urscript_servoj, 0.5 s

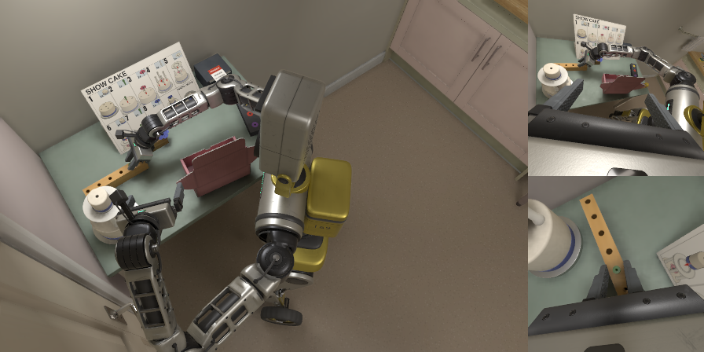R joints 64 36 -74 78 -116 50 10, 618 -141 69, 51 33 -80, 54 -84 0, 27. L joints 93 57 -38 109 -53 85 6, 346 139 496, 17 -80 -57, -92 -33 19, 110. Torso joints 472. Base. Camera 51 487 1360, 6 -45 -89, -99 -15 2
servoj([1.1225, 0.6199, -1.2892, 1.3618, -2.0289, 0.8648, 0.1731]) # right
rq_move(191) # right
servoj([1.6221, 0.9865, -0.6548, 1.9101, -0.9292, 1.4856, 0.1058]) # left
rq_move(0) # left
set_torso([0.472])
set_base([0.000, 0.000, 0.0000])

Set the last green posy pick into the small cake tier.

servoj([1.1144, 0.6153, -1.2917, 1.3569, -2.0442, 0.8563, 0.1870]) # right
rq_move(201) # right
set_base([0.000, 0.000, 0.0001])
